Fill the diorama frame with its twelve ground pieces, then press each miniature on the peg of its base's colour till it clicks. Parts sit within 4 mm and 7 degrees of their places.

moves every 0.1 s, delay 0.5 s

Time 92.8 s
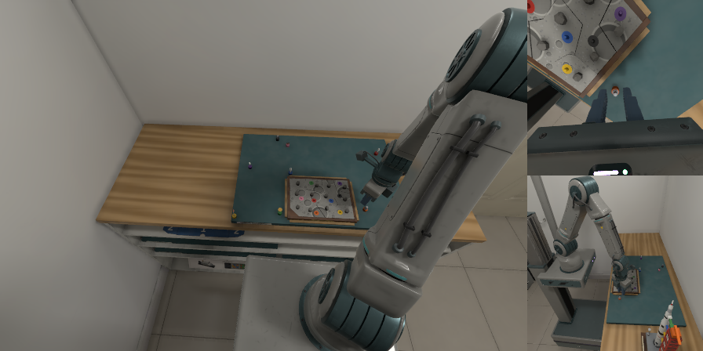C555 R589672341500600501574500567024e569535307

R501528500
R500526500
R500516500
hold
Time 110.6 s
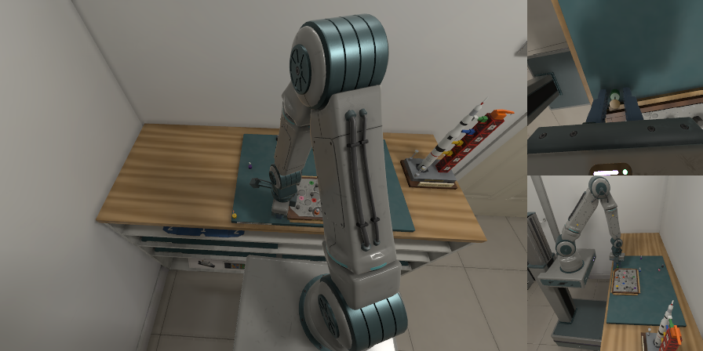C555 R516683335500600500518500598023e524539316

R505481505500504500500
R513475512500509500500
R524478523500516500500
R534488533500523500500
R540497539500528500500
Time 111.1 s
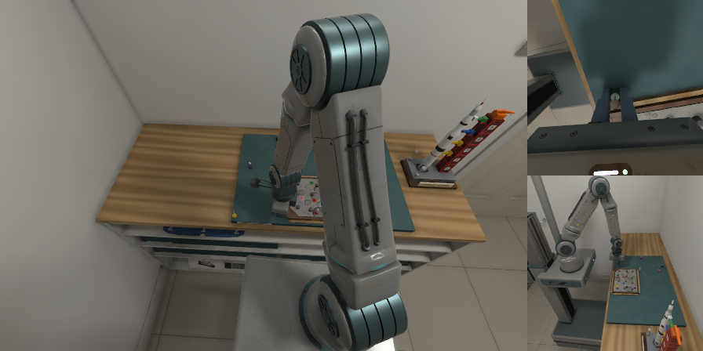C555 R516683335500600500518500598014e524539316

R543500541500530500500
R542500539500529499500
R539501536500526499500
R529504528500520500500
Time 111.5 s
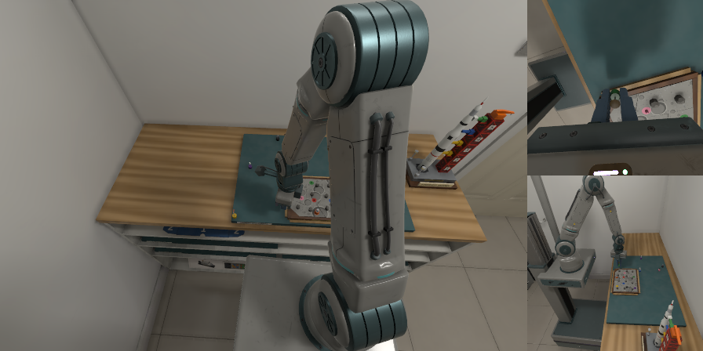C555 R521674341500600500530500595014e530533310

R516508516500511500500
R507508506500504500500
R501505501
hold
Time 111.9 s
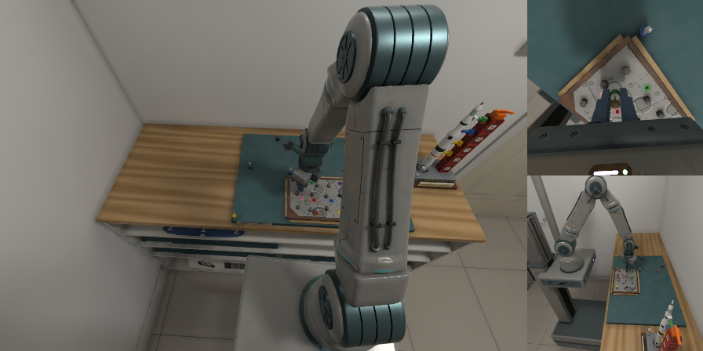C555 R538673357500600500566500575014e538536316

R500500500
hold
hold
hold
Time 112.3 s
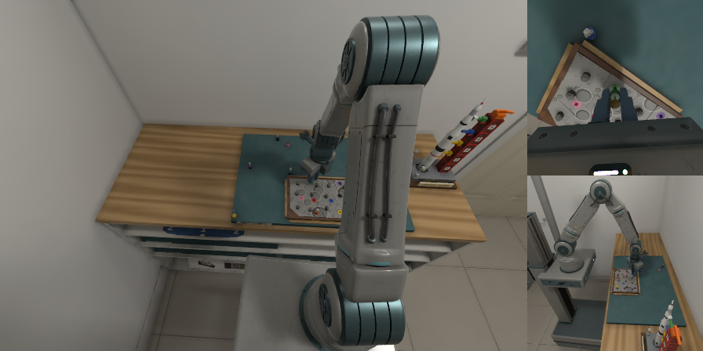C555 R547675365500600499580501561014e541541321

R500501500
R500503500
R500505500
R500507500
R500507499
R500506500
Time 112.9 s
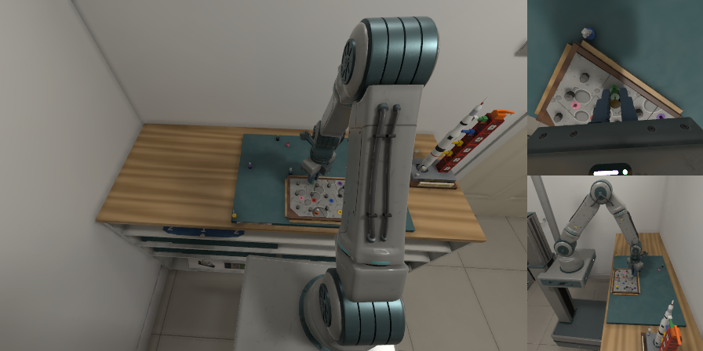C555 R547676365500600500580500561014e542541322

R500505500
hold
hold
R500505500500501500500
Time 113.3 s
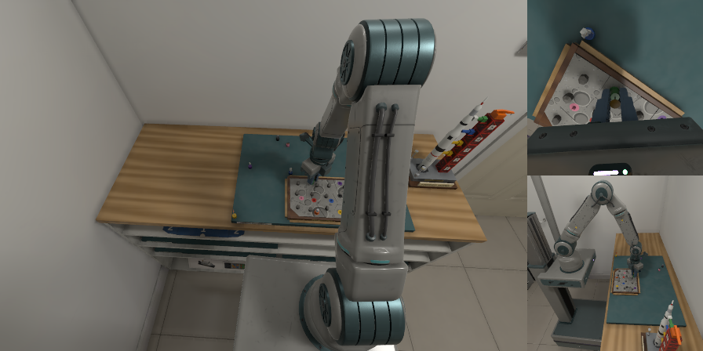C555 R547678365500600500579501561014e542542323

R500508500
R500511500
R500513500
hold
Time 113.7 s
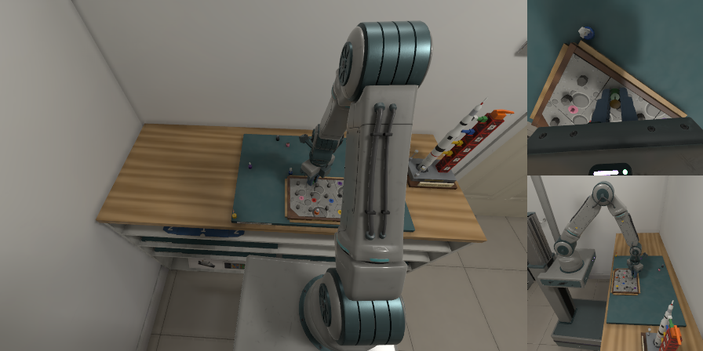C555 R547679365500600500580500561014e542543324

hold
R500509500
R500505500
R500501500
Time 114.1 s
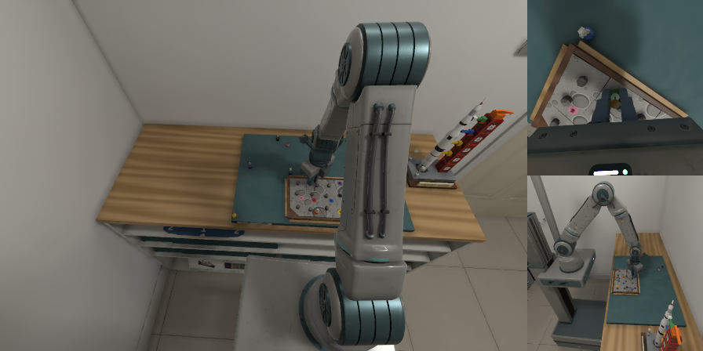C555 R547679366500600500580500560014e542544325

R500498500
R500497500
hold
hold
hold
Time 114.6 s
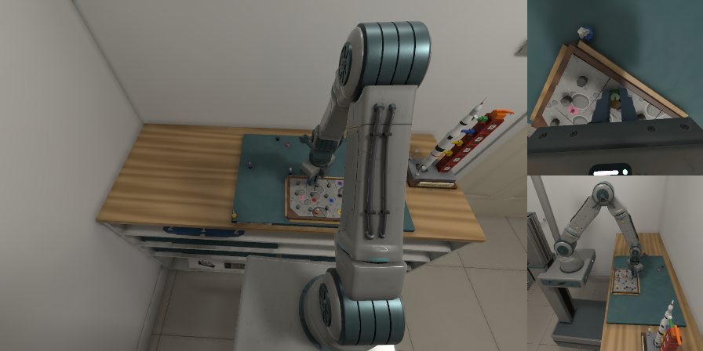C555 R547679365500600500580500560014e542543324

R500502500
R500503500
hold
R500501500500500500510
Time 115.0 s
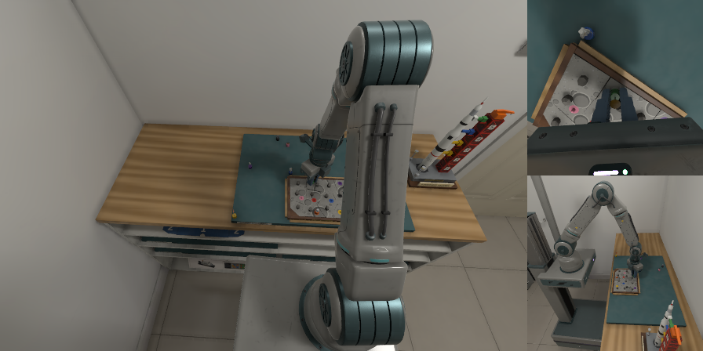C555 R547679365500600500580500560014e542543324

hold
hold
hold
R501498500
R501492500
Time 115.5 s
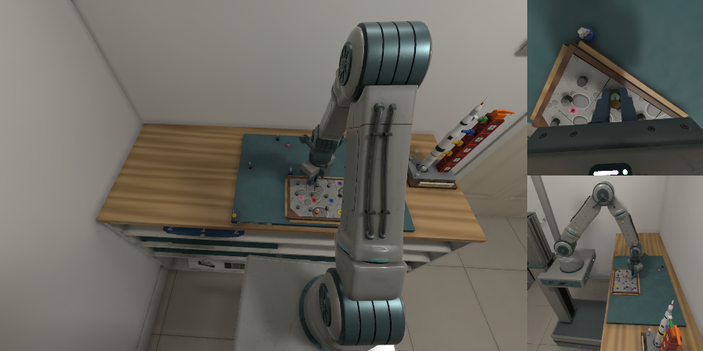C555 R547679365500600500580500560014e542543324

R500484500
R499473500
R498468501500501500500
R490477508500508500500
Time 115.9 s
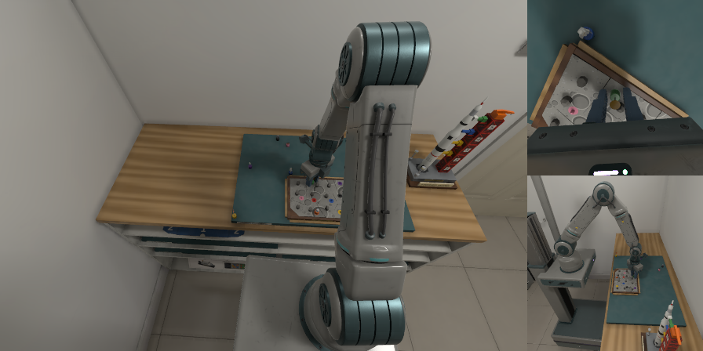C555 R547680365500600500580500560024e542543324

R478491516500518500500
R465500526499528500500e466511511
R459504530500533500500
R466510525500527499500
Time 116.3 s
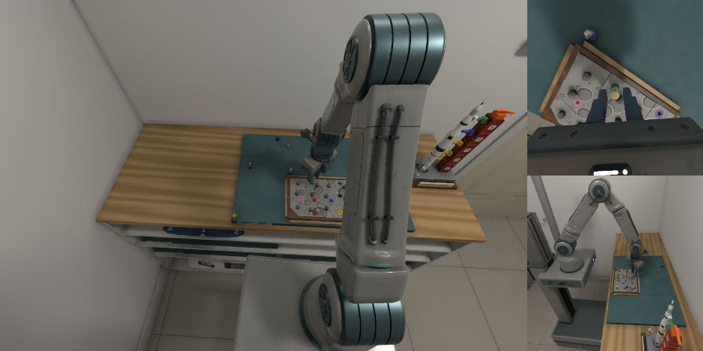C555 R547671365500600500580500560024e541539320

R480514515500517500500
R492510507
R498504501500502500500
hold
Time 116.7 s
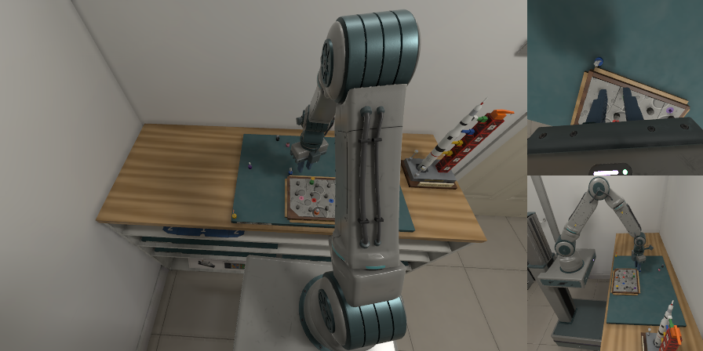C555 R536667373500600500594501533024e533539318

hold
R500511500
R500522500
R500528500
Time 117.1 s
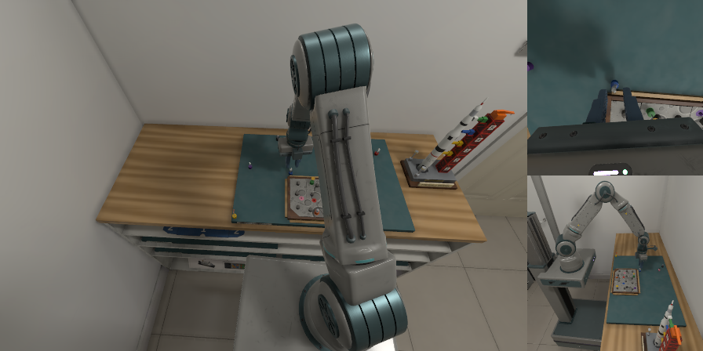C555 R528672379500600500599500512024e524545323

R501525500
R501515499
hold
hold
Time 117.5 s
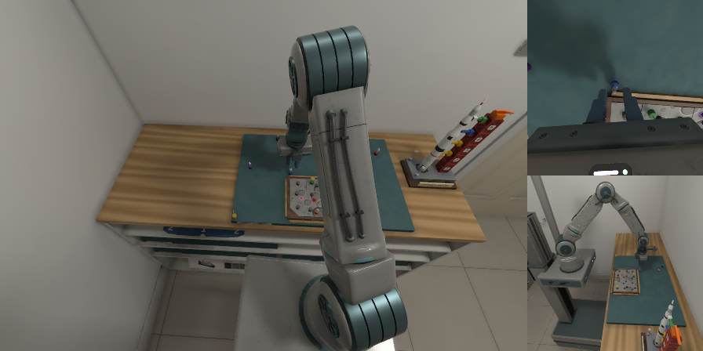C555 R528675379500600500599500512024e524546324

R500500500
R500500500500500500476
hold
hold
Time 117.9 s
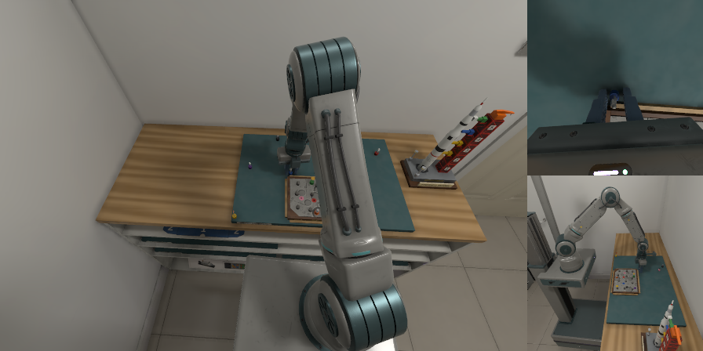C555 R528683378500600500599500512024e524552329

R500500500
R500499500
R500492500
R502482498500499500500
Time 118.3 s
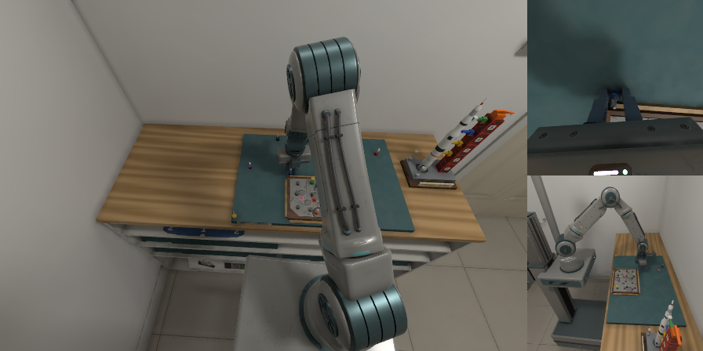C555 R528683378500600500599500512014e524552330

R512468489500496500500
R523460478500491500500
R536467466500487500500
R543481459500484500500
R547492455500483500500
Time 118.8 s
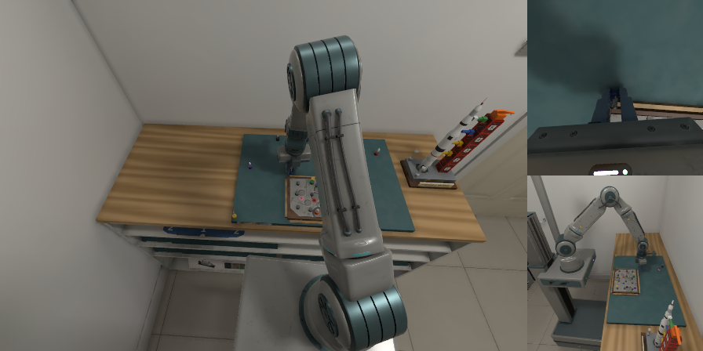C555 R528681378500600500599500512013e524551329

R547499456500483500500
R542510460499485500500
R535521466499487500500
R522524479500492500500
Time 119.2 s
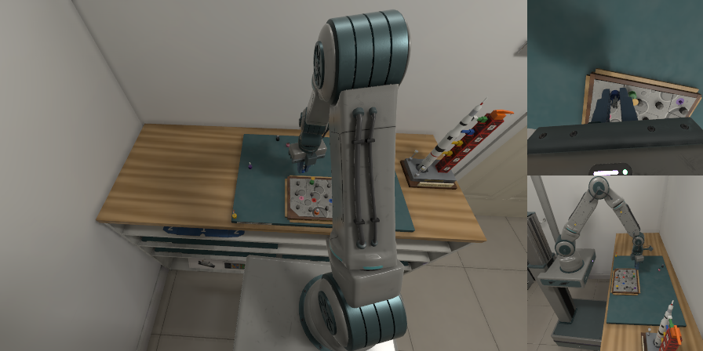C555 R540667368500600500596500527013e531539318

R510521490500496500500
R502512498
R499504500
R500500500
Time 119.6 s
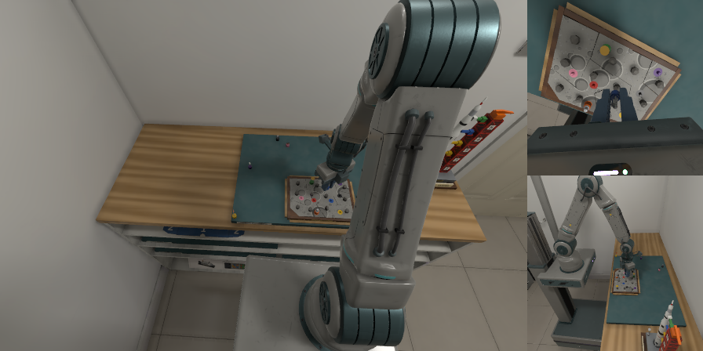C555 R558669350500600500588500548013e545532311

hold
R500500500
hold
R500500500
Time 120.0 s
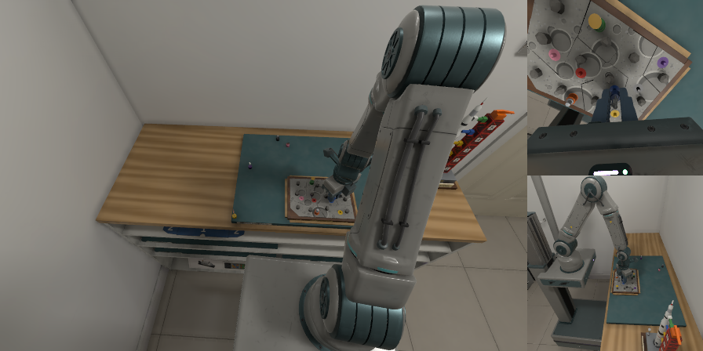C555 R562676346500600500585500553013e552536314

R500504500
R500507500
R500508500
R500507500
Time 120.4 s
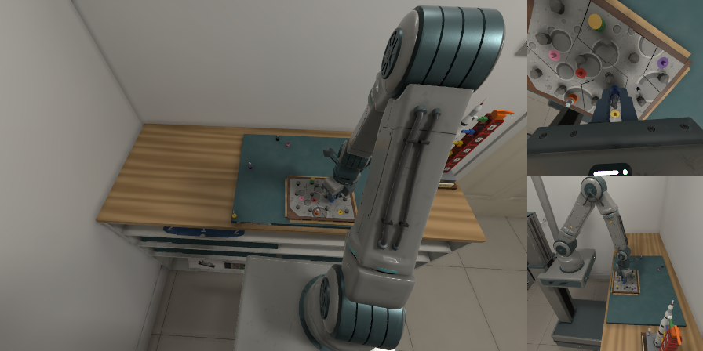C555 R562676346500600500585500553013e552536315

hold
hold
R500501500
hold
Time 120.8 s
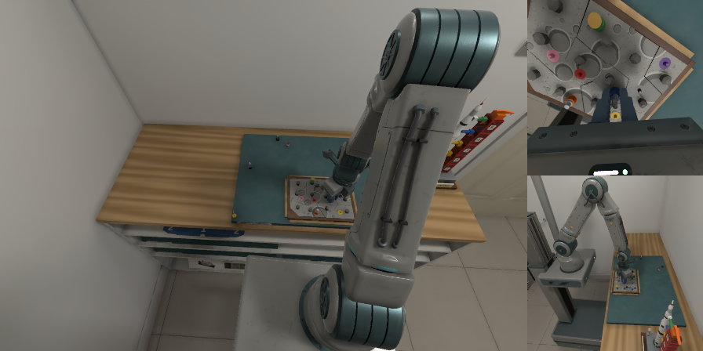C555 R562678346500600500585500553013e552537316

hold
R500504500
R500508500
R500511500
R500513500
R500513500
hold
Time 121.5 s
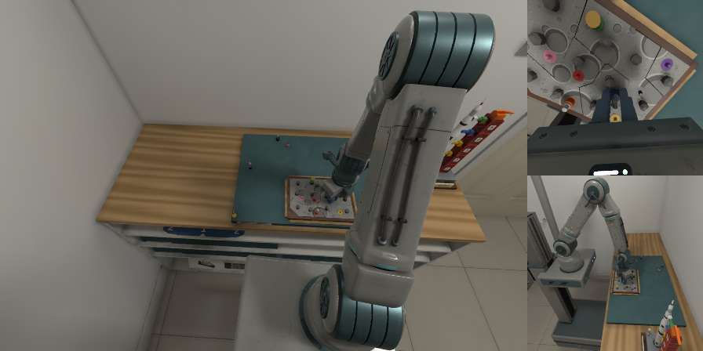C555 R562679346500600500585500553013e553538317

R500508500
R500504500
R500500500
R500496500
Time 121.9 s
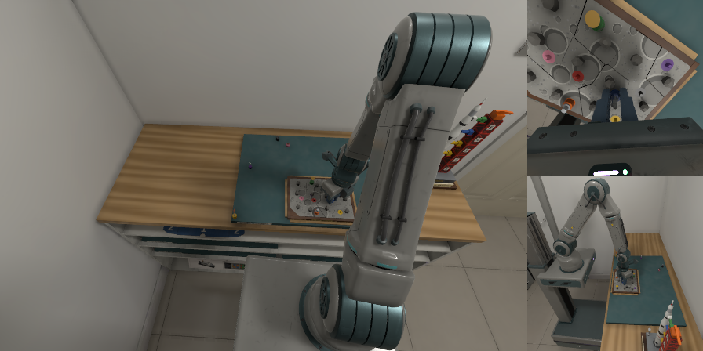C555 R562680347500600500585500553014e553539319

hold
hold
R500499500
hold
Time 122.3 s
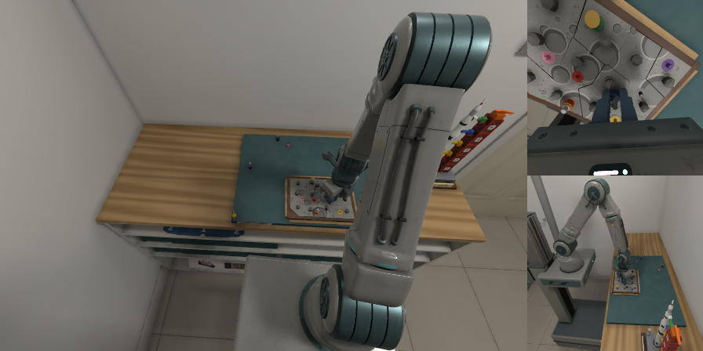C555 R562680346500600500585500553013e553539318

R500500500
R500502500
R500503500
hold
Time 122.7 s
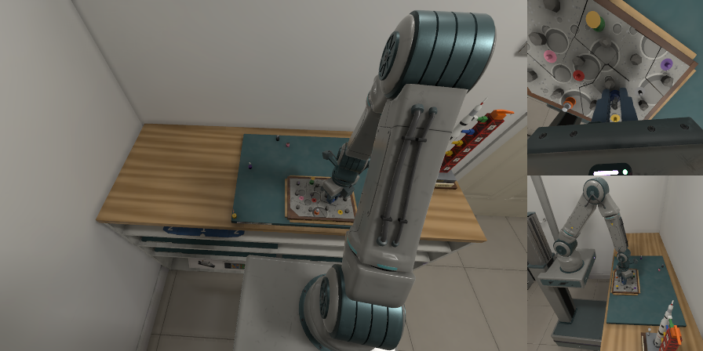C555 R562679346500600500585500553013e553538317

R500501500500500500510
hold
hold
hold
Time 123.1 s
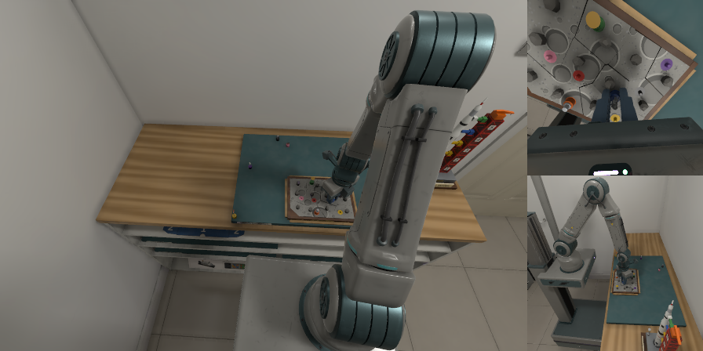C555 R562679346500600500585500553013e553538317

R500499500
R500491500
R500482501
R497472506500502500500
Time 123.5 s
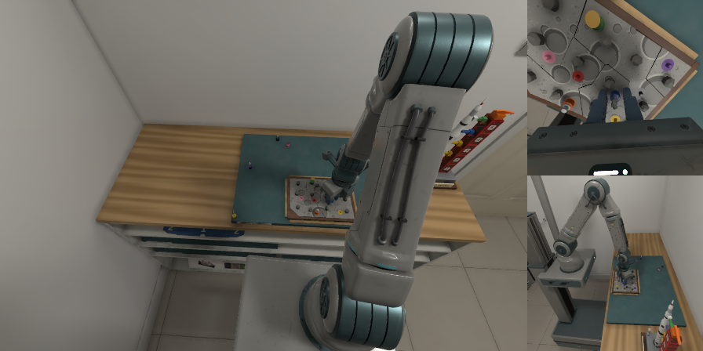C555 R562680346500600500585500553023e553539318

R492468516500505500500
R484478533500509500500e476497497
R476492548500513500500e473510516
R471500558499515500500
R471500560500516500500
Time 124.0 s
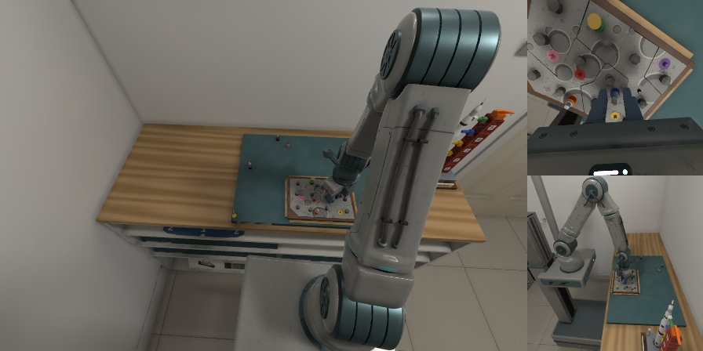C555 R562676346500600500585500553023e552536315

R471500559500516500500
R470501560500517500500
R470501560500517500500
R471501560501516500500
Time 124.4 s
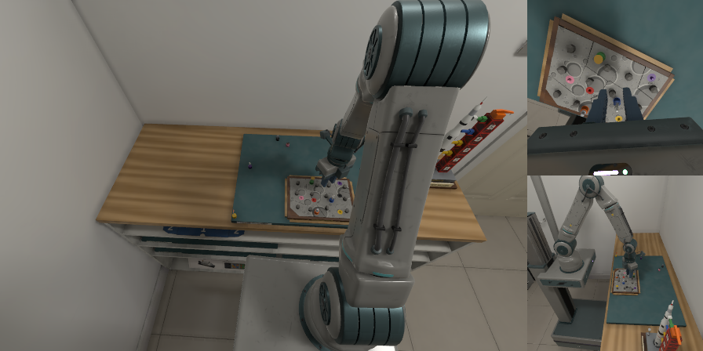C555 R556667359500600500591500542023e543534313

R472501559501515500500
R473503555501515500500
R480509541501511500500
R488514524501507500500
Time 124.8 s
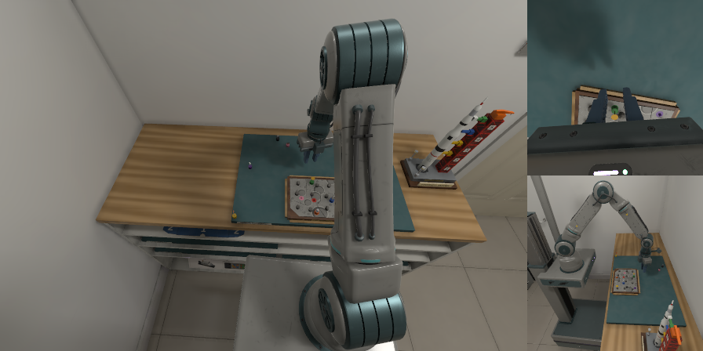C555 R543667384500600499598500520023e533545325

R496510511
hold
hold
hold
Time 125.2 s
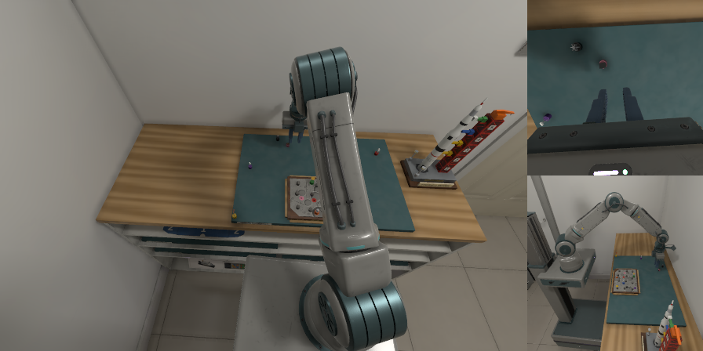C555 R531667408500600499600500497023e525560336

R501512500
R501523500
R501528500
R500525500
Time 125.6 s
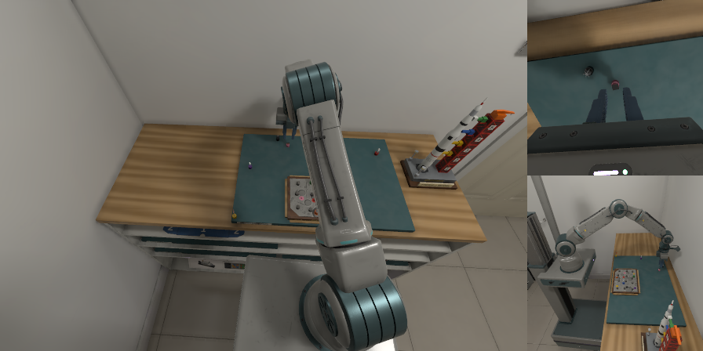C555 R528671415500600500600500490023e523567340

R500516499
hold
hold
hold
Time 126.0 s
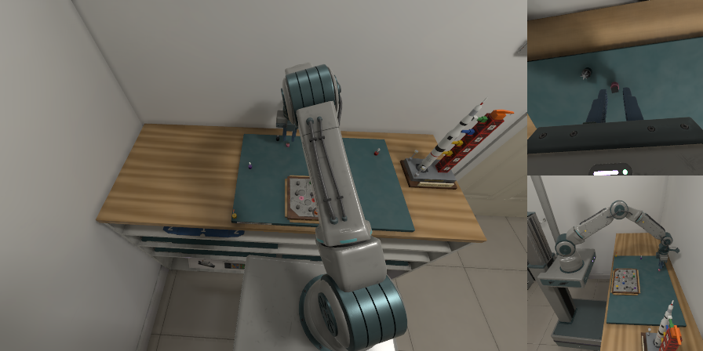C555 R528676415500600500600500490023e523570342

hold
R500500500500500500476
hold
hold
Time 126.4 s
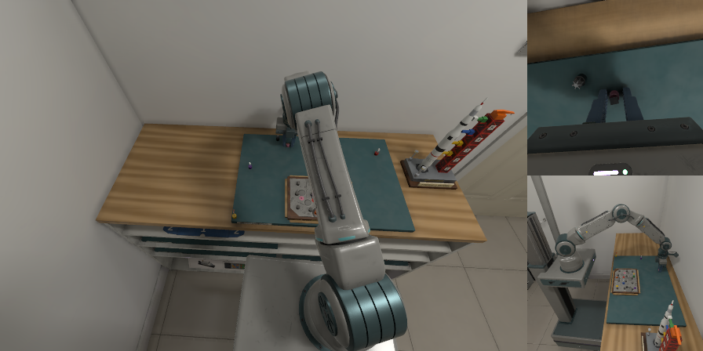C555 R528683415500600500600500490023e523574343

hold
R500498500
R500492500
R500484498
R501477490500498500500
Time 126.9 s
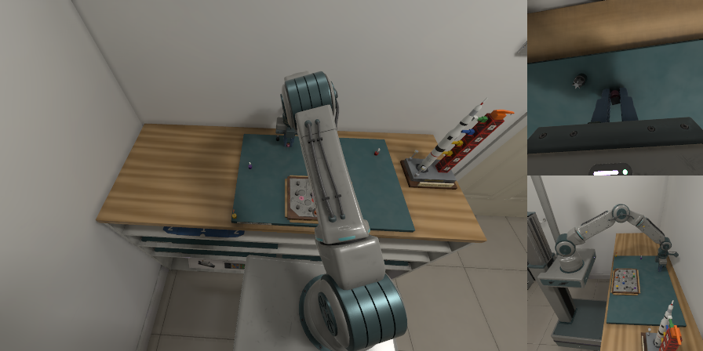C555 R528683415500600500600500491014e523574343

R503476478500495500500
R505484461500491500500
R507493446499488500500e502461474
R507499438499486500500
R508500436499485500500
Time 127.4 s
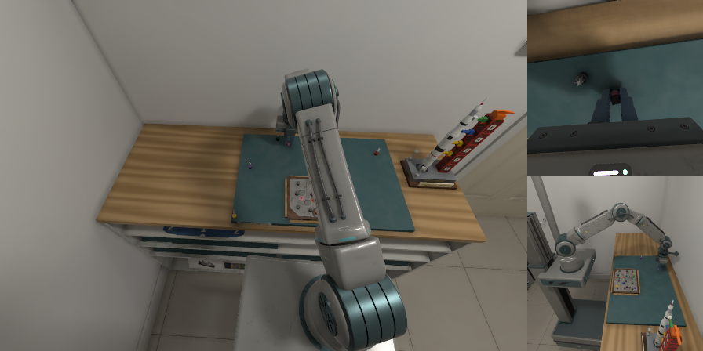C555 R528680415500600500600500490014e523571342

R508500436500485500500
R508499436500486500500
R507499436499486500500
R507500438499486500500
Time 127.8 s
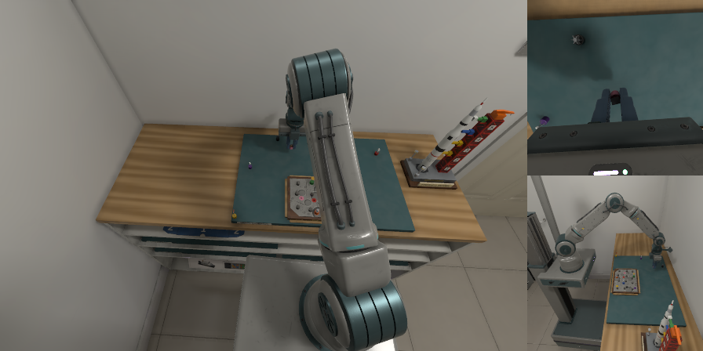C555 R530673400500600501600500502014e524557334

R507500447499488500500
R505501460499491500500
R503505478
R501509492
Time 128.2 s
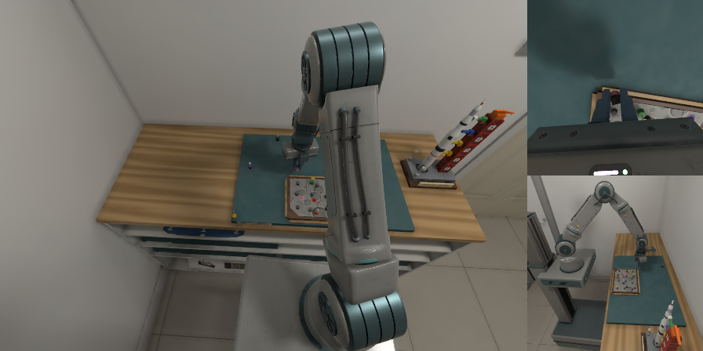C555 R533673373500600501597500524014e529543322

R500508499500500500500
hold
hold
hold
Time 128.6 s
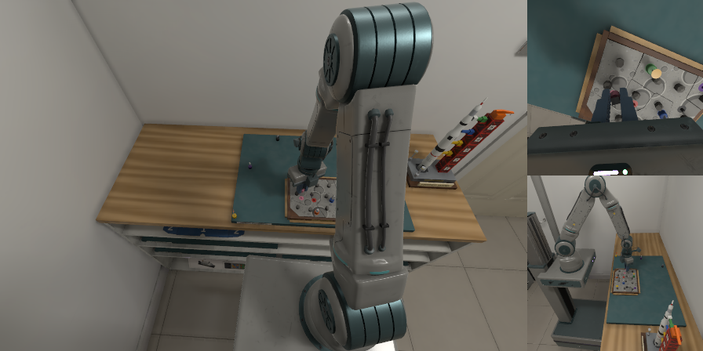C555 R536673351500600500592500540014e533535314

hold
R501501500
R501504500
R500507500
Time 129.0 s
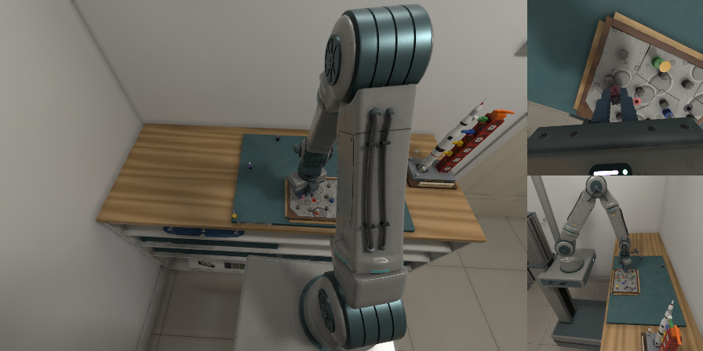C555 R536676349500600500591500541014e534536315

R500508500
R500507500
R500505500
hold
hold
